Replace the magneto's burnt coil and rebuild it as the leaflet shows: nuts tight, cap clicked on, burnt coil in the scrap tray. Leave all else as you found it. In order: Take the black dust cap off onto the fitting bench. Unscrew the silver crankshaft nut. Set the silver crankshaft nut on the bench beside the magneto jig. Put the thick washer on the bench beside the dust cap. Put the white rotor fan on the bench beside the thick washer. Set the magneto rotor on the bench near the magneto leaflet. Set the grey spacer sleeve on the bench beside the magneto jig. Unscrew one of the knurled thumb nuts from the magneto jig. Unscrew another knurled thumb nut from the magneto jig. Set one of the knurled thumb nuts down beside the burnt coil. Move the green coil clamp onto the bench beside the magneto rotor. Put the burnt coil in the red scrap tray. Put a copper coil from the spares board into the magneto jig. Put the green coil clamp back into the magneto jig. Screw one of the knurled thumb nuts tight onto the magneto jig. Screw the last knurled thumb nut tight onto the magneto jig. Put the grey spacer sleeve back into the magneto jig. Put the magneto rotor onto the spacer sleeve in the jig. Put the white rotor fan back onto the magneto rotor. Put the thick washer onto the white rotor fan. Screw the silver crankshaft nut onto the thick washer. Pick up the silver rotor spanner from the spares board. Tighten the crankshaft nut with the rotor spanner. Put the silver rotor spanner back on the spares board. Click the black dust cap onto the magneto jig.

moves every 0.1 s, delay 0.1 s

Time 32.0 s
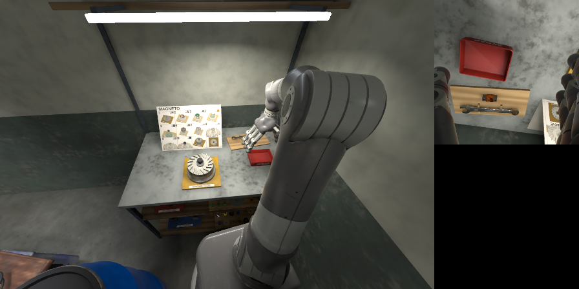C544 R561632390500600500403500475152t500408676i530590678m500590678r470590678e541529300

hold
Ri500503499r500503499
Ri500513494r500513494
Ri500520490r500520490
Ri500528482r500528482
Ri500522485r500522485
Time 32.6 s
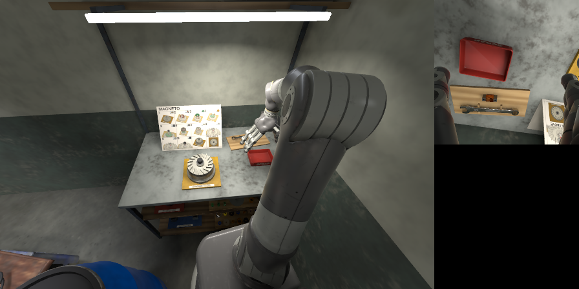C544 R561632390500600500403500475152t500408676i530609669m500590678r470609669e541529300

Ri500515489r500515489
Ri500508494r500508494
hold
Rt500501500m500499500
R498500500500501500500t500509500m500491500
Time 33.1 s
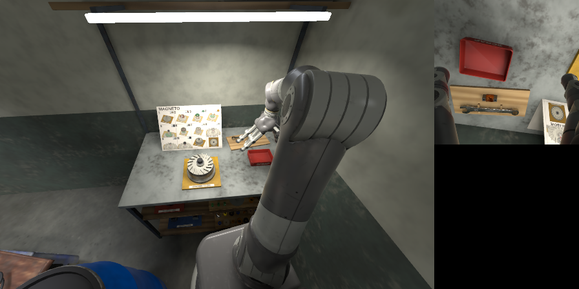C544 R561632390500600500403500475152t500407676i530624658m500590678r470624658e541529300

R494500499500502500500t500512500m500488500
R487500498500504500500t500511500m500489500
R480501497500506500500t500509499m500490499
R472502497500508500500t500508499m500489499
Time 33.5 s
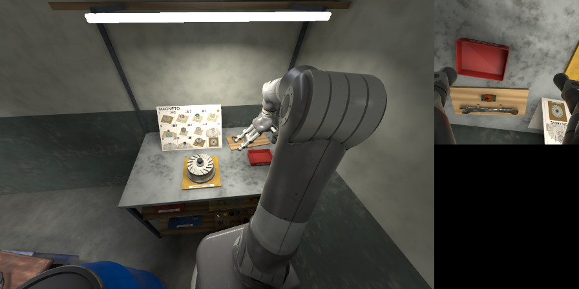C544 R555633390500600500402500481133t500420676i530624658m500576679r470624658e539528299

R466502497500510500500t500507500m500489500
R463501496500512500500t500507500m500488500
R461501495500512500500t500507500m500488500
R461502495500512500500t500508500m500488500
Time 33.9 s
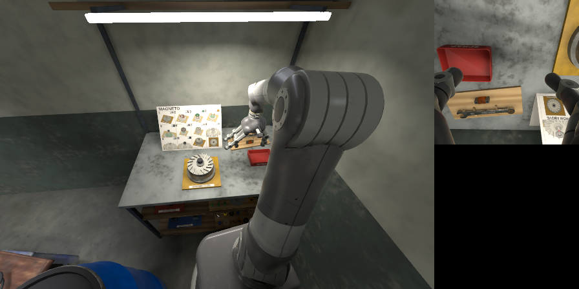C544 R541633388500600500400500497113t500427676i530624658m500564678r470624658e536527297

R461502495500512500500t500508500m500488500
R462502496500512501500t500508499m500488499
R461502496500512501500t500509500m500488495
R461502495500511500500t500509500m500488489
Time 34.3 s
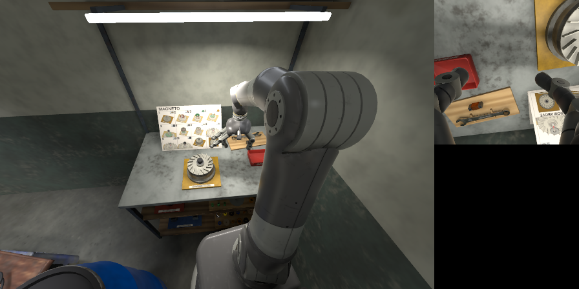C544 R524634386500600500401500516090t500436676i530624658m500549678r470624658e533527295

R461501495500511500500t500510500m500486483
R461502495500512501500t500510500m500489487
R462503496500512501500t500510500m500497493
R462505496500511501500t500511493m500498498
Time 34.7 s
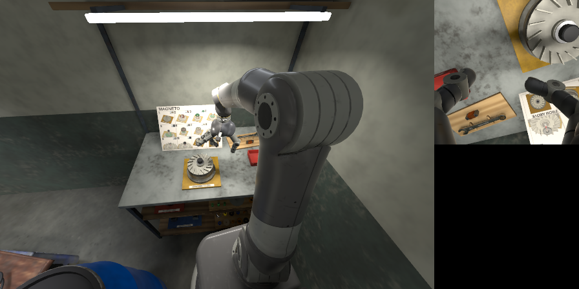C544 R504635384500600500407500536062t500447676i530624658m500533661r470624658e529527296

R462508495500511500500t500512488
R463511496500511500500t500512484
R465514496500510501500t500511488
R470516496500508501500t500508498i500499500m500491497r500499500
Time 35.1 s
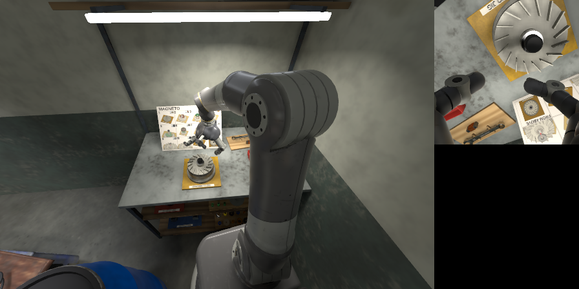C544 R488640382501600500414501552046t500462662i530624658m500532660r470624658e525529301

R476515497500506501500t500497504i500501499m500499500r500501499
R483512498501504501500t500498499
R490508499501503500500t500500496
R496505499t500503495
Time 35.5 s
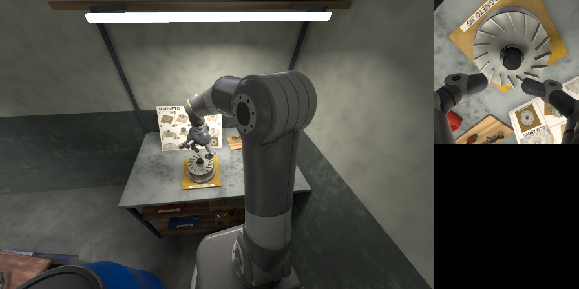C544 R480646381501600500419500558043t500464660i530622659m500530660r470622659e522530305

R499502500t500504499i500501499m500492497r500501499
Rt500509498i500497503m500483493r500497503
Rt500502499i500502498m500498499r500502498
Rt500499499m500507502
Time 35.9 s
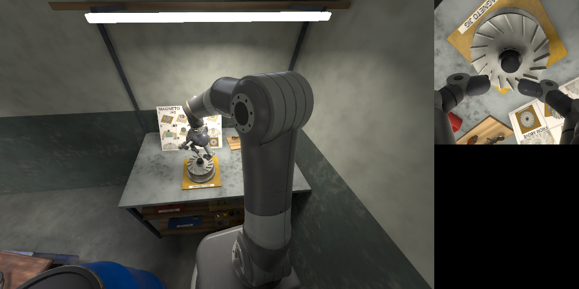C544 R479646381501600500419500558027t500470658i530621661m500520656r470621661e522530305

Rm500512504
hold
R499500500
R496502500
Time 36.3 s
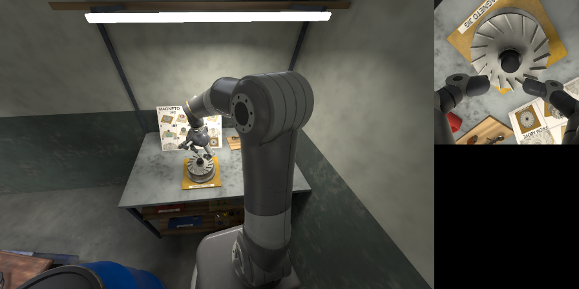C544 R479646381500600500419500558041t500467658i530624657m500531660r470624657e522530305

R493507499500499500500
R492515499
R494521500500499500500
R497522500
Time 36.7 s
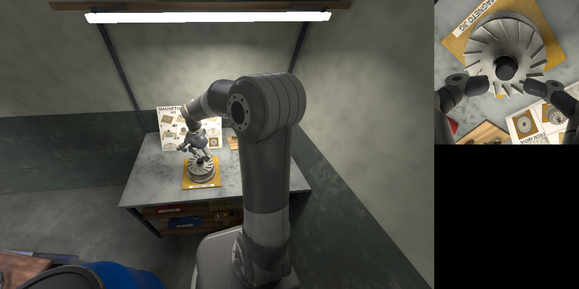C544 R476652381501600500418501557042t500466658i530624657m500531660r470624657e520532309

R500518500
R500513499
R500508500
R500504500
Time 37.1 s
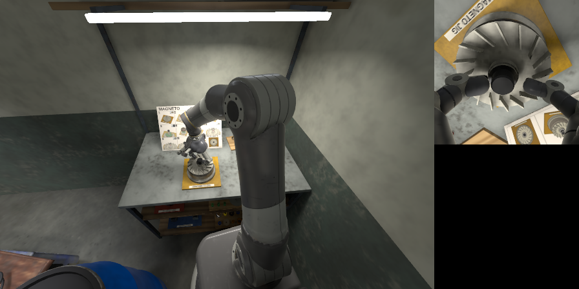C544 R476659381501600500418501557042t500466658i530624657m500531660r470624657e519534312

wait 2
Rt500503500m500499500
Rt500507500m500495500
hold
Rt500500501m500495500
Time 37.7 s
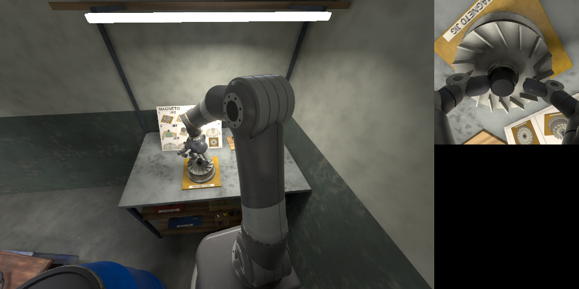C544 R476659381500600500418500557037t500469658i530624657m500529660r470624657e519534312

Rt500499500m500495500
Rm500495501
Rm500495500
Rm500495500
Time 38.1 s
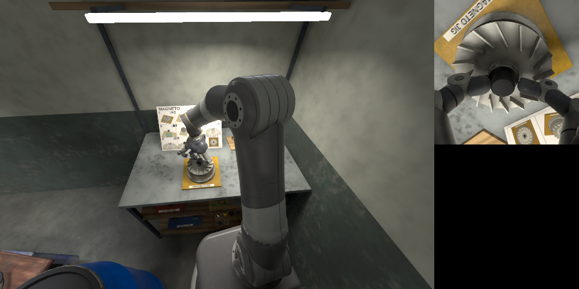C544 R476659381500600500418500557031t500468658i530624657m500523660r470624657e519534312

Rm500495500
Rm500495500
Rt500502500m500499500
Rt500509497i500496503m500489494r500496503
Rt500516494i500493506m500480488r500493506
Rt500519491i500493506m500475483r500493506
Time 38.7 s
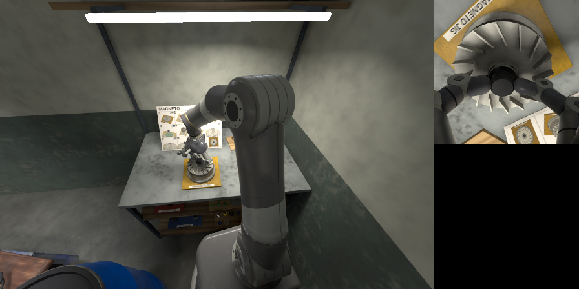C544 R476659381500600500418500557025t500469658i530622659m500518660r470622659e519534312

Ri500492506m500475485r500492506
R500495500t500519491i500492506m500474484r500492506
R500489500i500492506r500492506
R500487500t500518492i500492505r500492505
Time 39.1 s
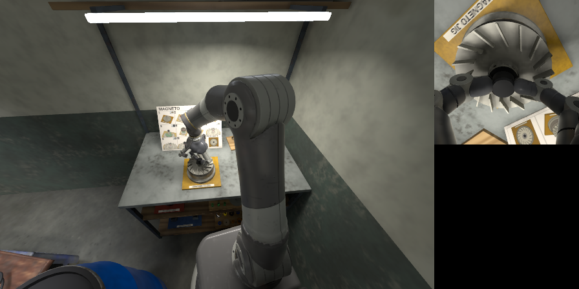C544 R476657381500600500418500557023t500471657i530613666m500518659r470613666e519533310

R500487500i500492505m500473484r500492505
R500491500i500492505r500492505
Ri500492505r500492505
hold
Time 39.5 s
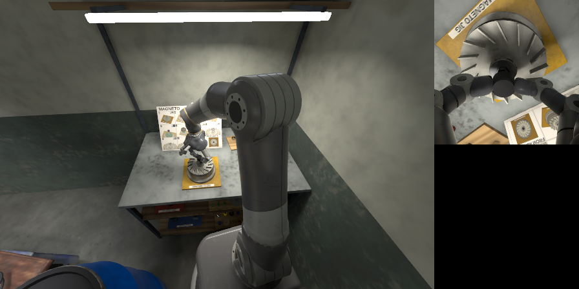C544 R476653381500600500418500557023t500472657i530604672m500519660r470604672e520532309

hold
Ri500504497r500504497
Ri500513492r500513492
Ri500516490r500516490
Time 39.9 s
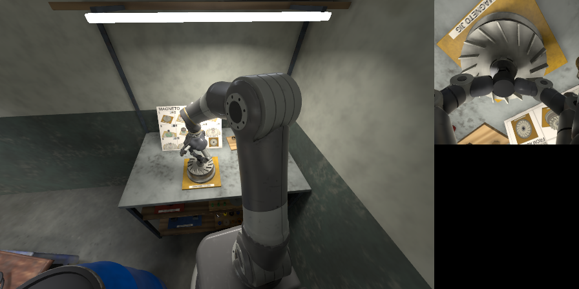C544 R476653381500600500418500557023t500472657i530601674m500519660r470601674e520532309

Ri500515490r500515490
Ri500513490r500513490
Ri500510491r500510491
Ri500509492r500509492
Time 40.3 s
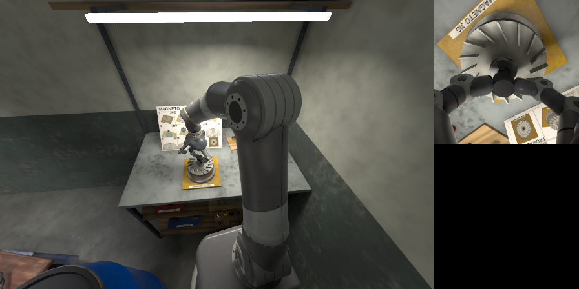C544 R476653381500600500418500557023t500472657i530619662m500519660r470619662e520532309

hold
hold
R506501499500503501500
R513503499500506501500
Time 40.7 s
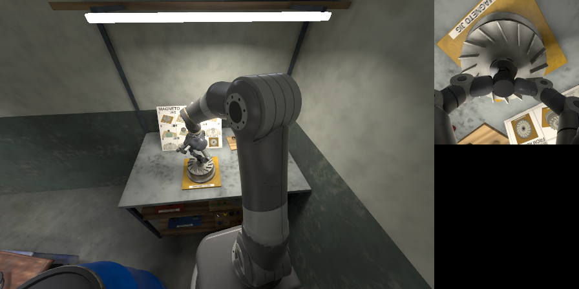C544 R476653381500600500418500557023t500472657i530626655m500519660r470626655e520532308

R523506497500512500500
R530509496500517500500
R537512495500521500500
R543513495500523500500
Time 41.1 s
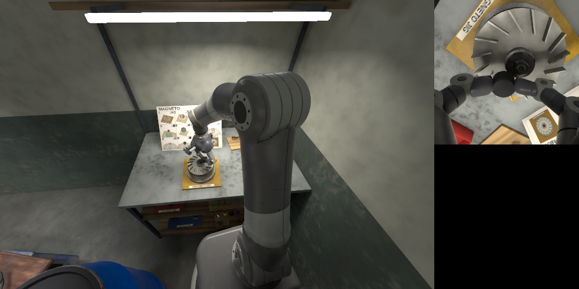C544 R487656379500600500432500573023t500472657i530626655m500519660r470626655e523530306

R544513494500524500500
R544513494499524500500
R544513494499524500500
R544513494500524499500
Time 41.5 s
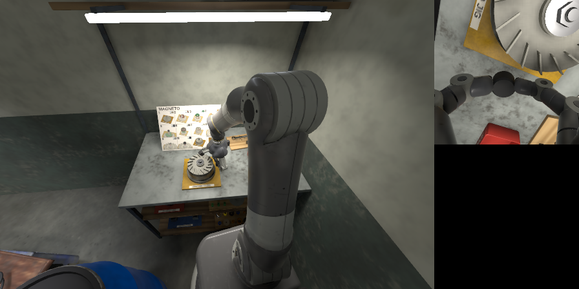C544 R507662377499600500464500593023t500472657i530626655m500519660r470626655e527530304

R543513494500524499500
R541515494500523500500
R534524495500518500500
R524532497500513499500
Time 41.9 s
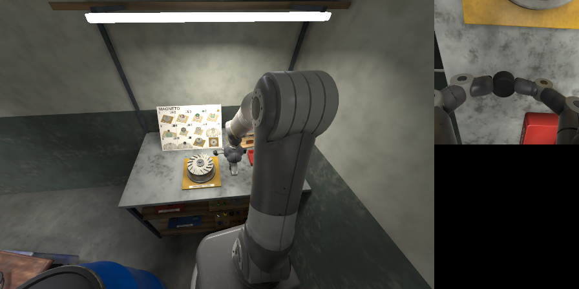C544 R526669374499600500499500600023t500472657i530626655m500519660r470626655e530530306

R512533499500507499500
R503528500
R500521499
R499514499
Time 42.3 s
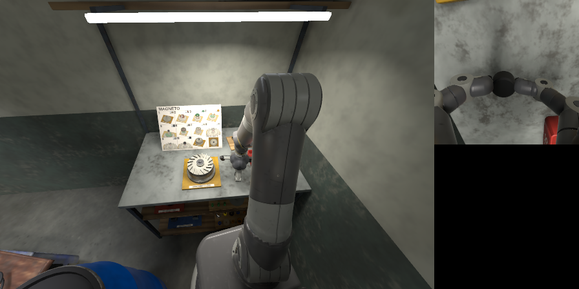C544 R530683374500600499508501600023t500472657i530626655m500519660r470626655e531535316

R499507500
R500503500
hold
R500501500
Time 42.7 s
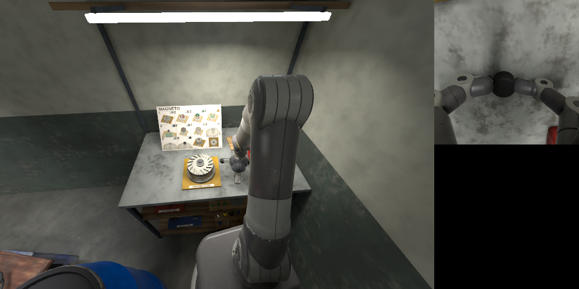C544 R530686374500600500508500600023t500472657i530626655m500519659r470626655e531535317

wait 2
Rt500509496m500485493
Rt500501500m500499500
Rt500498500m500501500
Rt500497500m500502500
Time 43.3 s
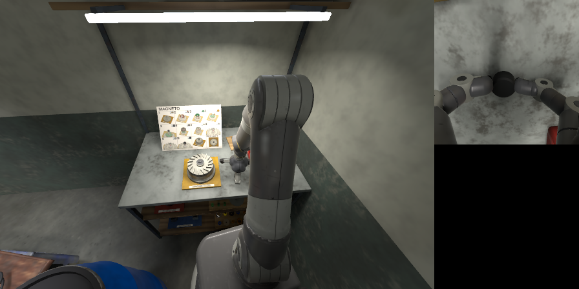C544 R530686374500600500508500600025t500471657i530626655m500520660r470626655e530535317

Rt500497500m500503500
Rt500494501m500509500
Ri500499501m500510500r500499501
Rt500499500m500506500
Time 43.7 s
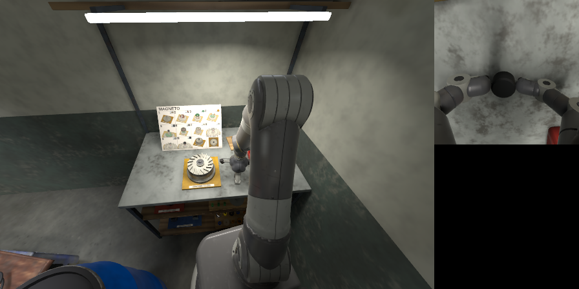C544 R530686374500600500508500600035t500466658i530626655m500525660r470626655e531536318

R500494500t500503500
R500483500i500499501r500499501
R500470500
R500458500
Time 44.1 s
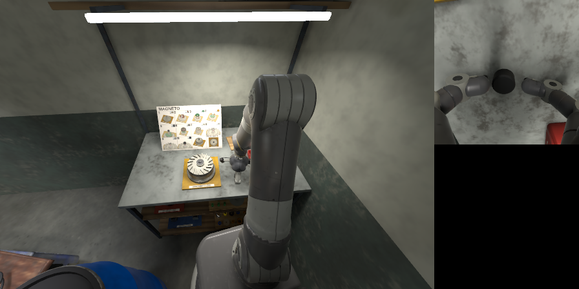C544 R530681374500600500508500600038t500468658i530625656m500529660r470625656e531533311

R493453501500505500500t500501500
R482455502500514500500
R470465504499523500500
R460479506499531500500
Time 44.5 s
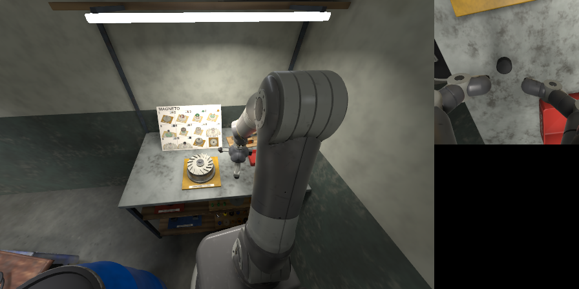C544 R525661375500600501523499597037t500468658i530625657m500529660r470625657e529528298

R453487507499535500500
R451488507499536500500
R451487507500537500500
R451488506500537501500
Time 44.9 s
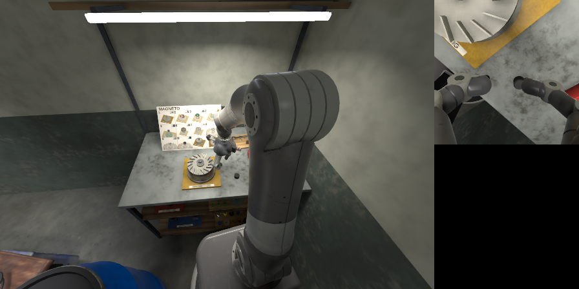C544 R507655377500600500564500577037t500468658i530625657m500529660r470625657e525528299

R451489506500537501500
R450493507500537500500
R455500506500534500500
R472514503501521501500
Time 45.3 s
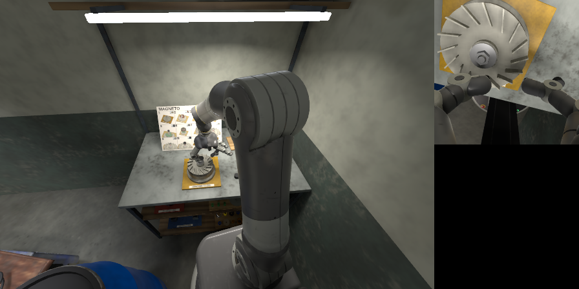C544 R482651380501600500597499522037t500468658i530625657m500529660r470625657e515531304

R491524501501507501500
R500521500500501501500
R501513501
R501506500
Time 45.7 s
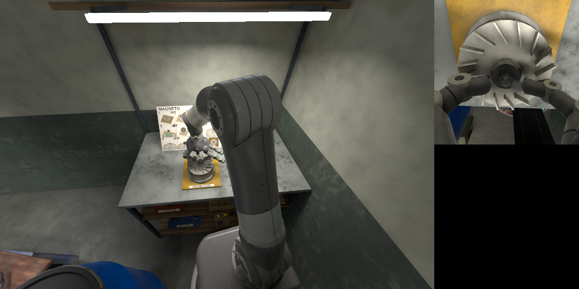C544 R477659381500600499600500509037t500468658i530625657m500529660r470625657e512533308

hold
hold
Rm500499500
Rt500505500m500495500
hold
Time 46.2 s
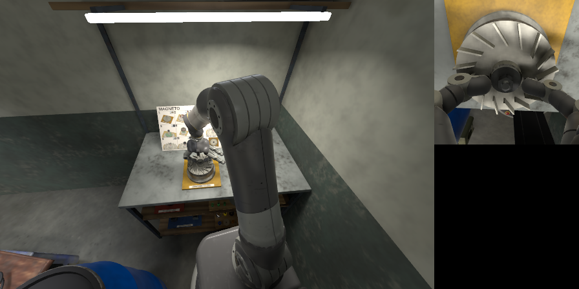C544 R478660381500600500600500510037t500469658i530625657m500529660r470625657e512533308

Rm500495500
Rt500503500m500495500
Rt500503500m500495500
Rm500495500
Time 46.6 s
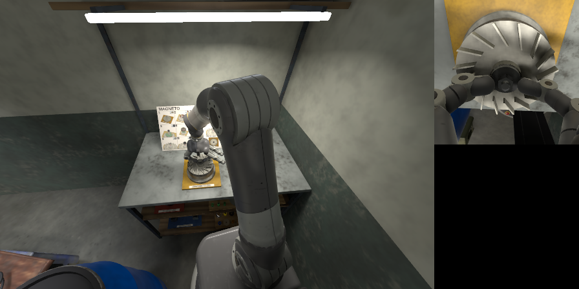C544 R478660381500600500600500510026t500473658i530625657m500523660r470625657e512533308

Rt500504500m500495500
Rt500504500m500495500
Rt500504499m500495500
Rt500504499m500495500
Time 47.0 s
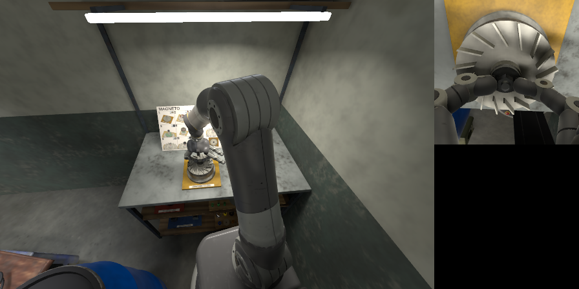C544 R478660381500600500600500510017t500477658i530625657m500517660r470625657e512533308

Rt500500499m500499500
Rt500502498i500497502m500494497r500497502
Rt500506497i500493506m500489494r500493506
Rt500508496i500493506m500486492r500493506
R499500500500489500500i500492506r500492506
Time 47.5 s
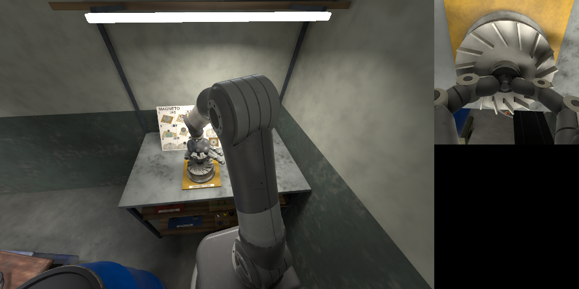C544 R478660381500600500600500510013t500479657i530620661m500515660r470620661e512533308

R499500500500472500500t500509496i500492506m500486492r500492506
R499500500500462500500t500508497i500492506r500492506e509500504
R500500500500460500500i500492505r500492505
R500500500500460500500i500492505m500485492r500492505
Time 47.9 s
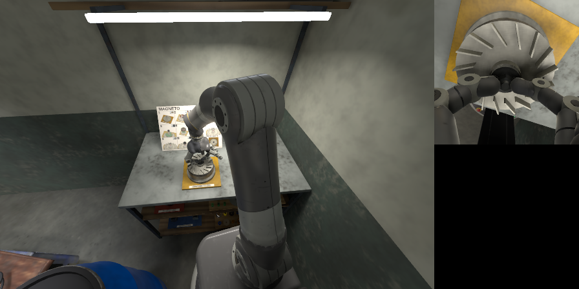C544 R478660381500600500582500558012t500480657i530611668m500515660r470611668e515533309

R500500500500460500500i500492505r500492505
R500500500500460500500i500492505r500492505
R500500500500461500500i500492505r500492505
R500500500500471500500
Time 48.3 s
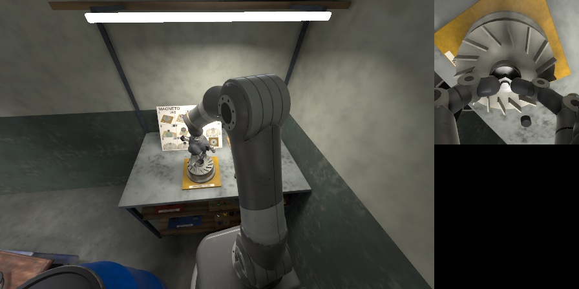C544 R477659381500600500532500595012t500480657i530601674m500515660r470601674e517533311

R500500500500488500500
R500500500500498500500
Ri500500499r500500499
Rm500486493r500501499
Rt500504499i500501500m500493497r500501500
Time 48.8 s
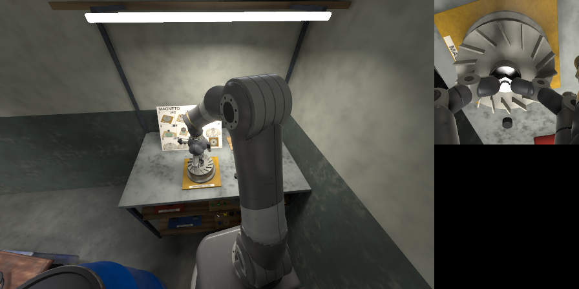C544 R477659381500600500522500598012t500480657i530597675m500515660r470597675e517533311

Rt500499500i500501500m500499500
R496500501t500498500m500502500r500499501
R490501502t500497500m500503500
R489501507t500496500m500504500
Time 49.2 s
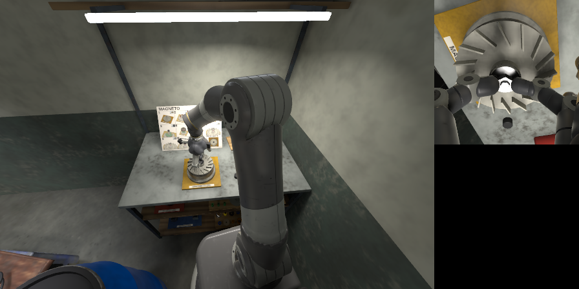C544 R476659381500600500522500598015t500478658i530598675m500516660r470599676e516534312

R494501512m500504500
R504500509t500499500i500513492m500504500r500512492
R513500499i500516490r500518488
R521500495i500516490r500518488
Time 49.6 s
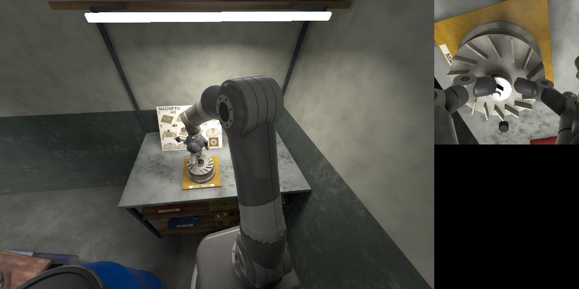C544 R475660384500600500522500598023t500474658i530604672m500521660r470602673e517535313

R527500499i500511492r500512492
R518500496t500504499i500506496
R504500482t500505498
R491499481t500504499i500501499
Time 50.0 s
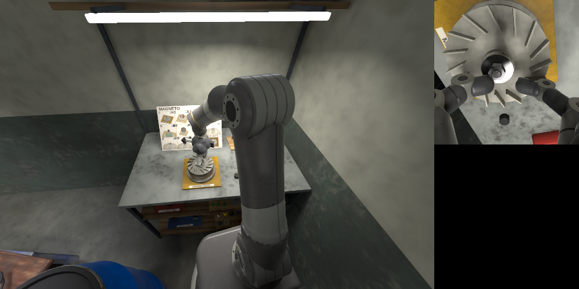C544 R482660381500600500522500598024t500474658i530618663m500522660r470618663e519532308

R485499495t500501500i500503497r500503497
R481501504i500505496r500504496
R478501501t500499500i500505496m500498499
R484500506i500505496r500503498
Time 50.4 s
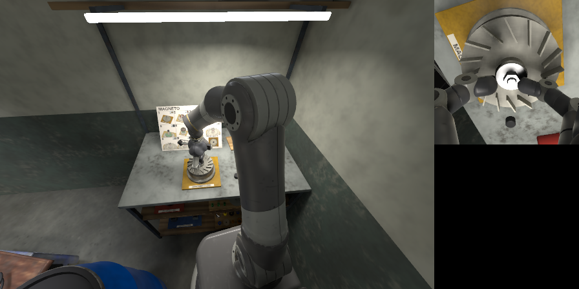C544 R475659379500600500522500598025t500476658i530618663m500525661r470621660e516533310

R498500520i500504496m500497498
R509500520m500499499
R516500504i500503497r500500499
R521499496i500505496
